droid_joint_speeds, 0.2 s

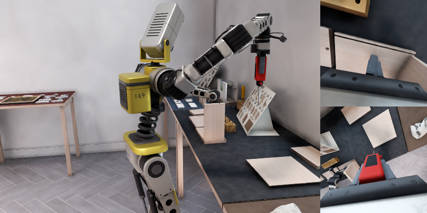R joints 142 40 -121 83 -53 100 65, 443 -247 1256, 1 1 -100, -49 -87 -1, 42. L joints 63 36 -81 86 69 -81 34, 472 177 847, 0 0 -100, -26 -96 0, 0. Torso joints 465. Base. Camera -421 -1261 1432, 34 90 -25, 93 -36 -3

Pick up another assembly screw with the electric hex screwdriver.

[0.05, 0.05, 0.00, 0.08, 0.00, 0.00, 0.03, 0.71, 0.15, 0.11, 0.09, 0.30, 0.07, -0.23, 0.13, 1.00, 0.000, 0.000, 0.000, 0.00]
